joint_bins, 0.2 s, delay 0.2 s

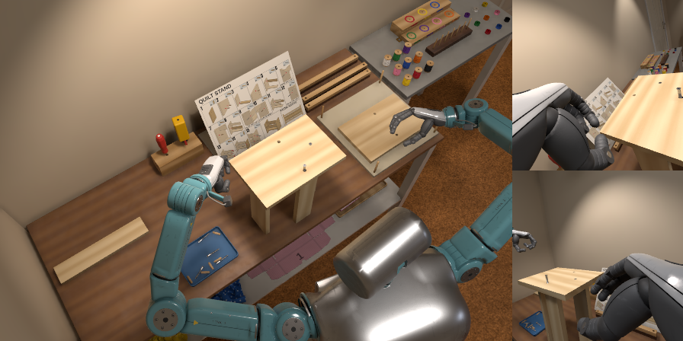R joints -12 129 0 92 -148 -65 -54, 461 -280 1227, -22 80 -55, 84 45 32, 38, tips 15 20 124, 21 73 125, 4 73 125. L joints 124 69 -76 102 -69 72 -155, 470 261 1287, 7 -40 -91, -91 35 -22, 6, tips 17 -32 107, 18 -62 108, 7 -44 74. Torso joints 304. Base. Camera -157 383 2397, 48 -16 -86, -34 -94 -2

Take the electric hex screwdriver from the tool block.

128 128 128 128 128 128 128 102 128 128 128 128 128 128 128 128 128 127 129 128 128 129 127 127 14 128 128 128 128 128 128 128 128 128 128 128 128 128
